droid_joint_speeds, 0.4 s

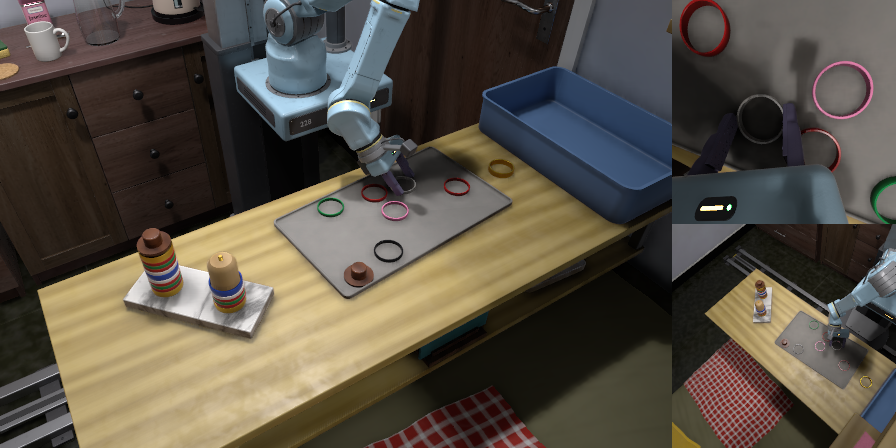R joints -16 50 -32 134 106 63 7, 511 -5 20, 50 33 -80, 55 -84 0, 54. Torso joints 541. Base. Camera 1245 -585 775, -64 37 -68, 51 86 -2

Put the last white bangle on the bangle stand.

[0.00, 0.00, 0.00, 0.00, 0.00, 0.00, 0.00, 0.31, 0.000, 0.000, 0.000, 0.000]
